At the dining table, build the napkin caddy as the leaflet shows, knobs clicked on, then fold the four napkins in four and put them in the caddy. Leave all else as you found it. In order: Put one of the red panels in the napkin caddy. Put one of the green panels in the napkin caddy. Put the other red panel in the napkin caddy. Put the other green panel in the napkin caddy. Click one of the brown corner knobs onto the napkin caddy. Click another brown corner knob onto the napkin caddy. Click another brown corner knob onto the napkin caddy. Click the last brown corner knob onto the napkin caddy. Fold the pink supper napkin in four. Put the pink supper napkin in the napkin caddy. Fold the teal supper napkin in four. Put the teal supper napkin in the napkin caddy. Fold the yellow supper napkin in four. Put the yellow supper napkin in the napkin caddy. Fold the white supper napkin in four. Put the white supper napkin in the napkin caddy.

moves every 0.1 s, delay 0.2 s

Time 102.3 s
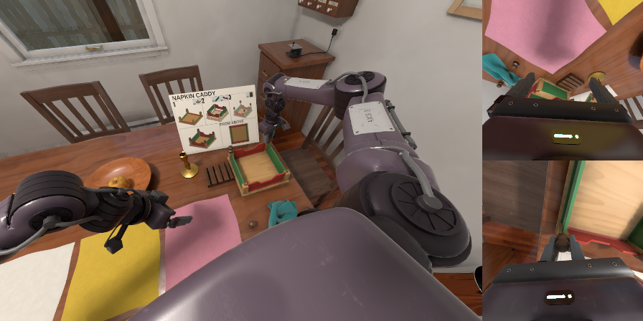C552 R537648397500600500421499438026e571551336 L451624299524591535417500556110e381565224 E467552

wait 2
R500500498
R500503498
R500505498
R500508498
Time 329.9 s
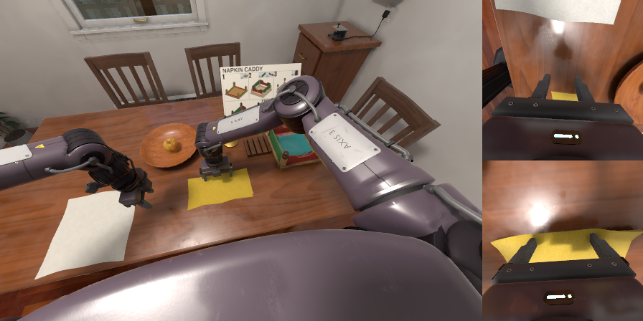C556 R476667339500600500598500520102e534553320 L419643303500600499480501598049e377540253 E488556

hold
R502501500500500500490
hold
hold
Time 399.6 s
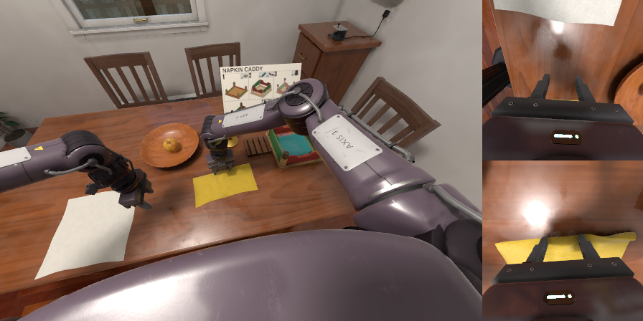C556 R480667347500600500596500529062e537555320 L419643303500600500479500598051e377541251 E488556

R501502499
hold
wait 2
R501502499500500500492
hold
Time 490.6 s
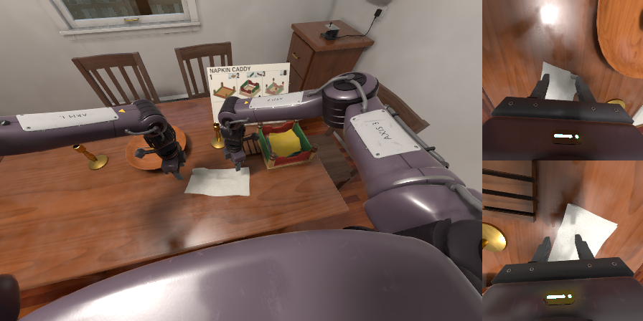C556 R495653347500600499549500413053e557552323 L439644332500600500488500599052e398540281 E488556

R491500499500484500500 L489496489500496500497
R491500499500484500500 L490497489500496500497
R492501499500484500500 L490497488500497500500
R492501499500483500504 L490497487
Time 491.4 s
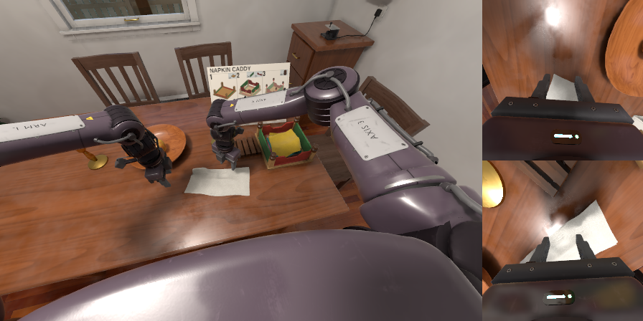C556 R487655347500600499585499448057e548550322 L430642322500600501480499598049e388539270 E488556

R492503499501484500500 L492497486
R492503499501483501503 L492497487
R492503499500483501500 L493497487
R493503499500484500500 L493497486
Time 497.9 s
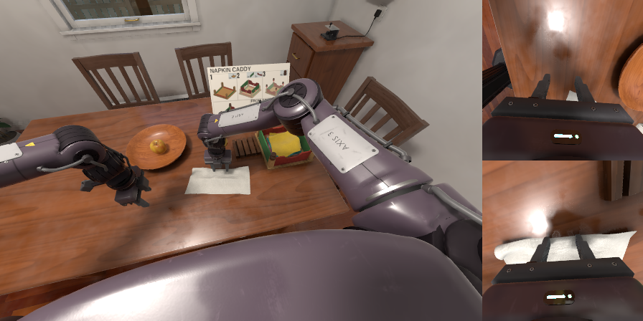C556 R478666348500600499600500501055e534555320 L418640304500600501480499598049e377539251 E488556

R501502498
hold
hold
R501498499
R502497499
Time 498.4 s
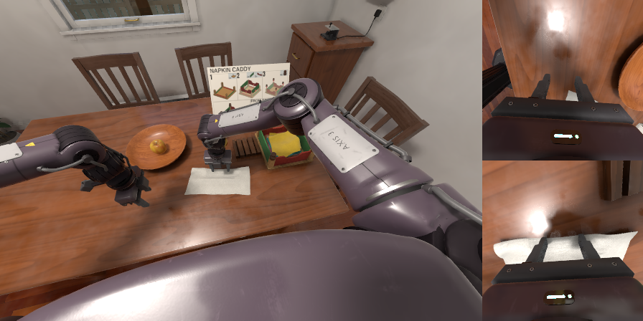C556 R478666348500600500600500501062e534554320 L418640304500600501480499598049e377539251 E488556

R502492499
R501486498
R501483498
R501484496
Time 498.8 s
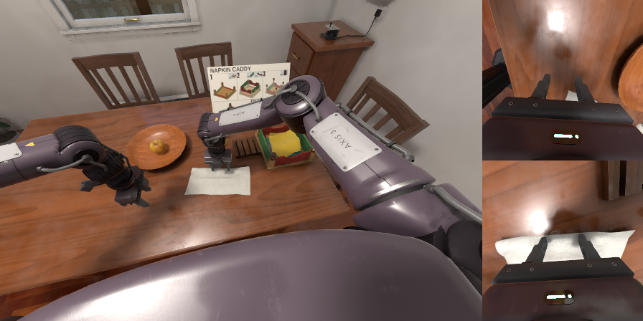C556 R478663348500600500600500501063e535552320 L418640304500600501480499598049e377539250 E488556

R501486490
R500489483499500500497
R500494478
R499498475500501500500
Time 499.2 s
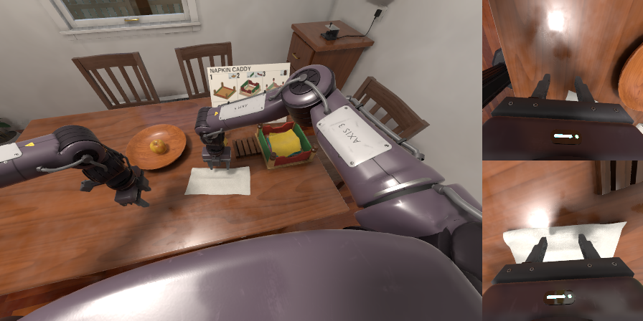C556 R478657344500600500600500501063e538548321 L418640304500600501480499598049e377539250 E488556

R499500474
R499500474500501500500
R499500474
R500500474
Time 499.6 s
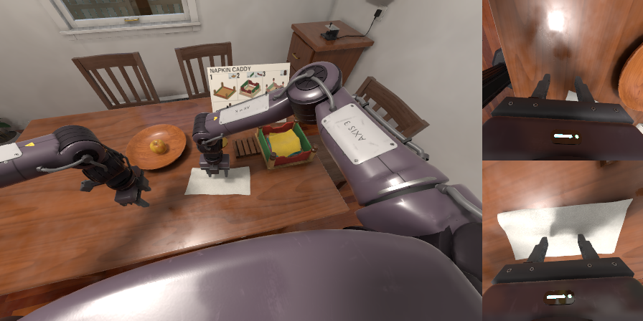C556 R477656333500600500600500500060e540548321 L418640304500600501480499598049e377539250 E488556

R500500474500501500500
R499500475500501500496e497501500
R499500476e496500500
R499499478e496499500
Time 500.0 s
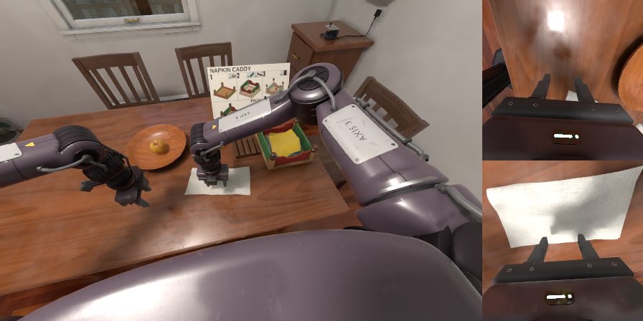C556 R476657322500600500600500498060e540548321 L418640304500600501480499598049e377539251 E488556

R500499483499501500500
R500500490
R501500495
hold
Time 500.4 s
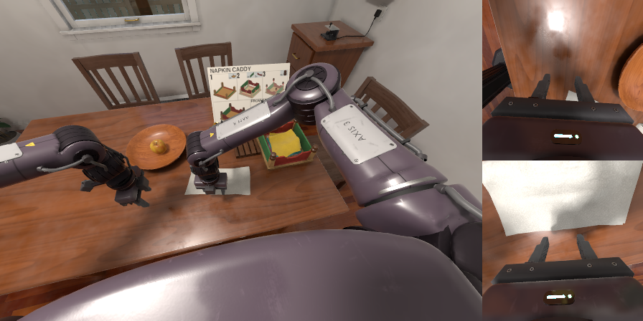C556 R476657315500600499600500498056e539548321 L418640304500600501480499598049e377539251 E488556

hold
hold
R501499503500500500503
R502499507501500500512
R502498514
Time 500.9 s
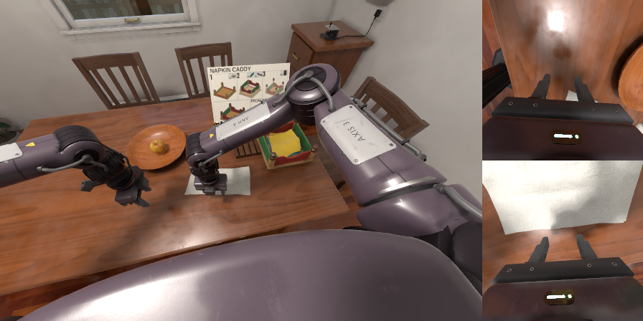C556 R476657315500600499600500498056e539548321 L418640304500600501480499598049e377539251 E488556

R502498520500499501522
R503497523
R503497524500500500513
R503497525
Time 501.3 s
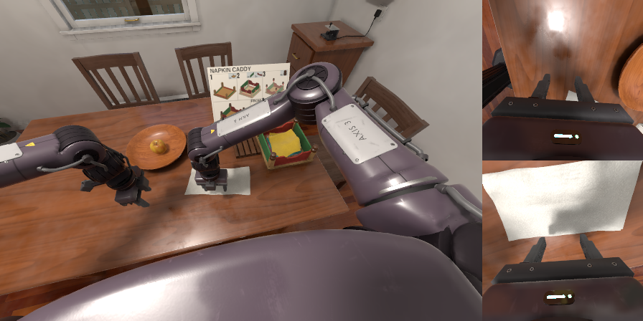C556 R476656322500600499600500498078e540548321 L418640304500600501480499598049e377539251 E488556

R503497524501499500509
R503497525
R503497525500500500509
R503497523500500500500
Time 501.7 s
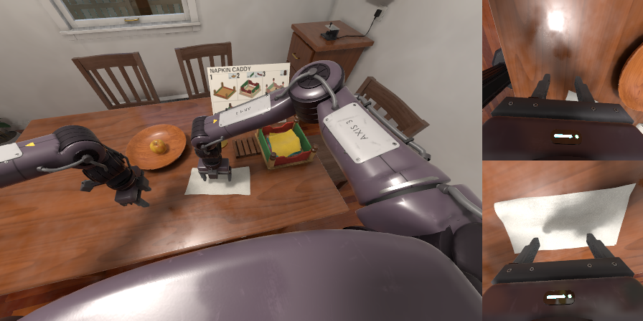C556 R477655333500600500600500499098e540547321 L418640304500600501480499598049e377539251 E488556

R503498521501500500503
R502498515
R501498508
R501499503
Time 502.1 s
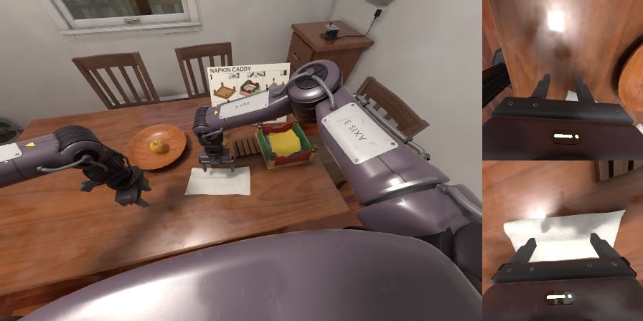C556 R478654343500600500600500499110e539547321 L418640304500600501480499598049e377539250 E488556

hold
hold
hold
R502501500
R502503500
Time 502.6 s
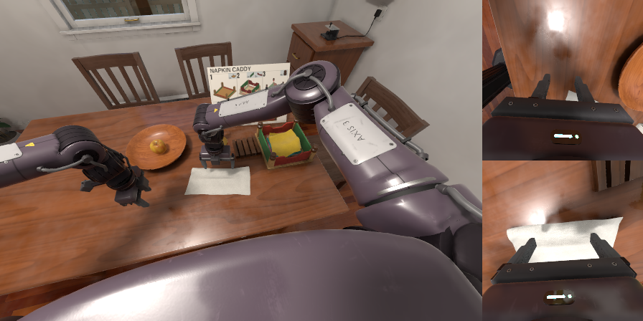C556 R478654345500600501600500499110e538547321 L418640304500600501480499598049e377539250 E488556

R502507500
R501510500500500501500
R501512500
R502513500
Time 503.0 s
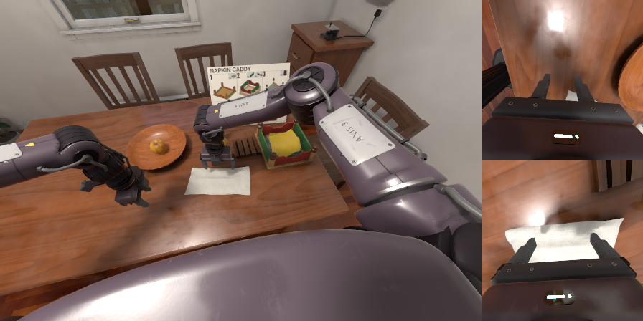C556 R478657345500600500600500499110e538549321 L418640304500600501480499598049e377539250 E488556

R502512500
R501510500
R501508500
R501505500
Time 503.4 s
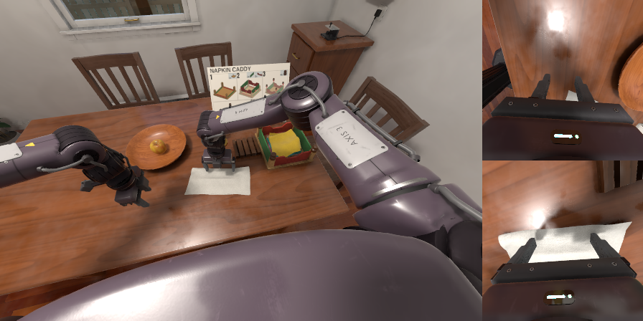C556 R479662346500600500600500499110e537553320 L418640304500600501480499598049e377539250 E488556

hold
hold
R502499499499500500500
hold
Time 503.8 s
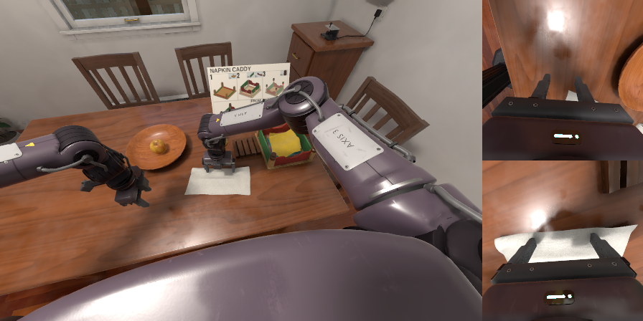C556 R478665346500600500600500499110e537554320 L418640304500600501480499598049e377539250 E488556

hold
hold
R501500498
R501501499
R501501499
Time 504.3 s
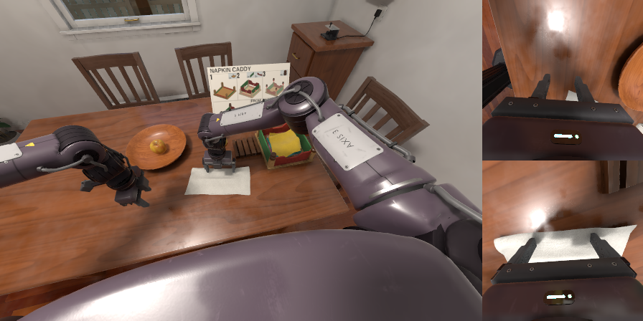C556 R479665346500600499600500499110e537554320 L418640304500600501480499598049e377539250 E488556

hold
R501500499
R501501499
R501501499
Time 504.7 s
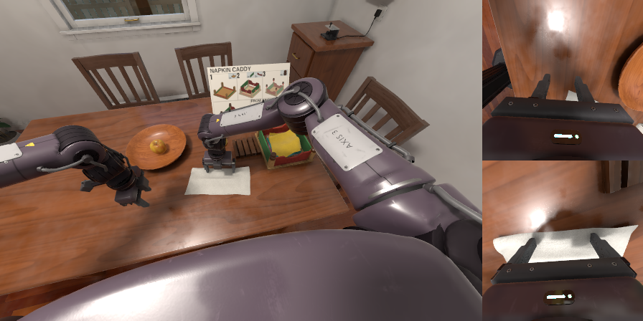C556 R479665346500600499600500499110e536555320 L418640304500600501480499598049e377539250 E488556

hold
R501500499
R501501499
hold
R501502499500500500490
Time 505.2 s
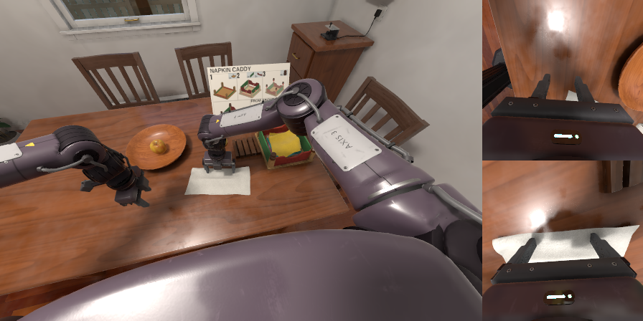C556 R478666346500600499600500499110e536555320 L418640304500600501480499598049e377539250 E488556

hold
hold
hold
R502502499500500501497
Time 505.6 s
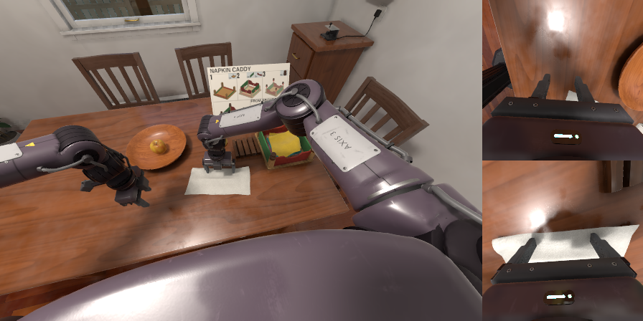C556 R478666346500600500600500499100e536555320 L418640304500600501480499598049e377540251 E488556

hold
R501502499500500500490
hold
R501501499
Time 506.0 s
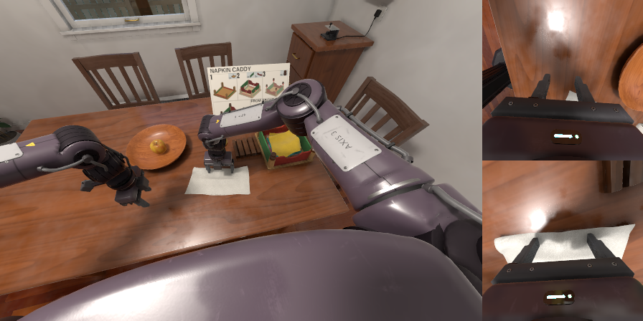C556 R479666346500600500600500499091e536555320 L418640304500600501480499598049e377540251 E488556

hold
R501502499500500501490
hold
hold
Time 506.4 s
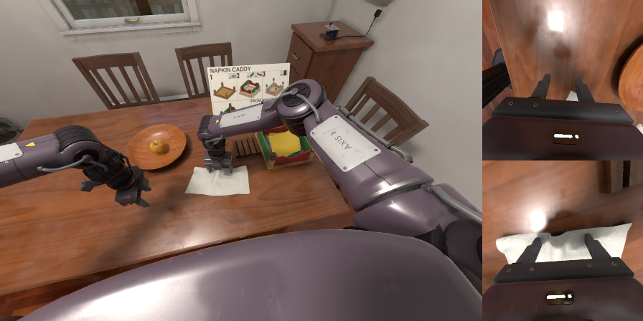C556 R478666346500600500600500499081e536555320 L418640304500600501480499598049e377539251 E488556

hold
hold
R501501499
R501502499500500500490
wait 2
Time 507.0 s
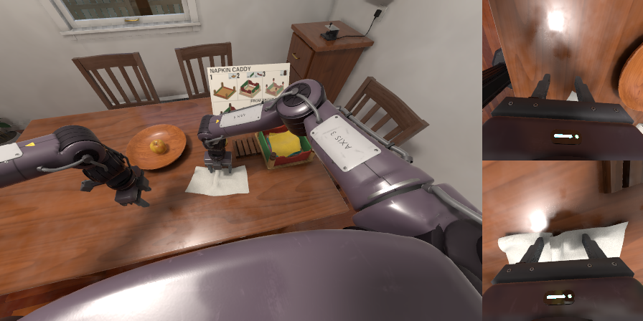C556 R478666346500600500600500499078e535555320 L418640304500600501480499598049e377539251 E488556

hold
R501501499500500501497
hold
hold
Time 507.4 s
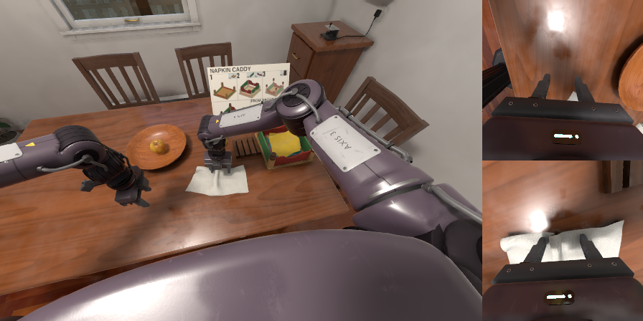C556 R478666346500600500600500499066e536555320 L418640304500600501480499598049e377540251 E488556

hold
R501502499500500500490
hold
R501501498500500501497
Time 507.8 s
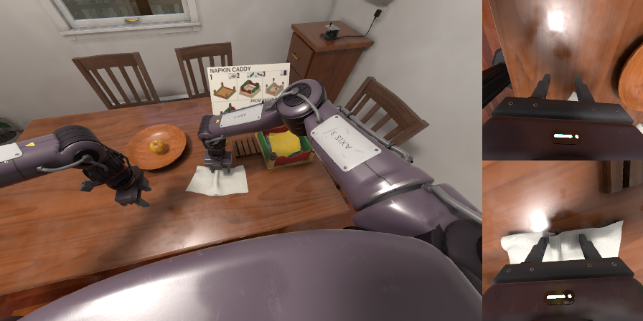C556 R478666346500600500600500499056e536555320 L418640304500600501480499598049e377539251 E488556

hold
R502502499500500500490
hold
hold
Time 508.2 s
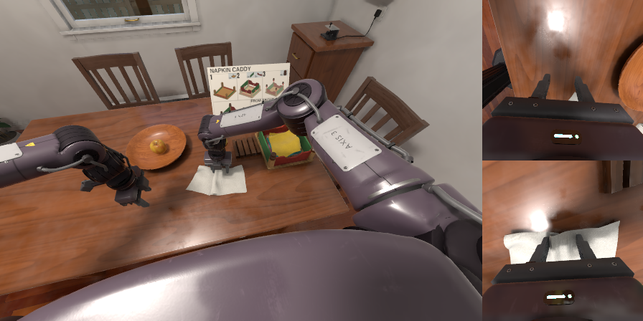C556 R478666346500600500600500499043e536555320 L418640304500600501480499598049e377539251 E488556

hold
R501502498500500501490
hold
R501501499
hold
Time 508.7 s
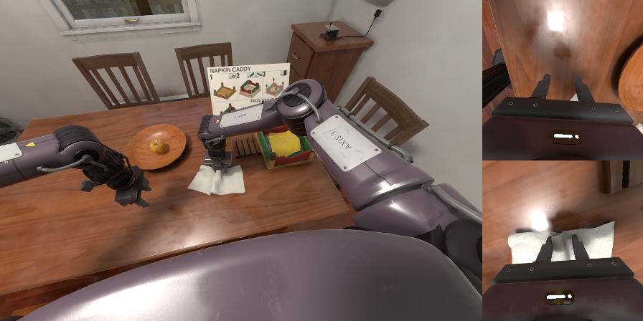C556 R479666346499600500600501499034e536555320 L418640304500600501480499598049e377539251 E488556

R501502499500500500490
hold
R501502499500500500497
hold
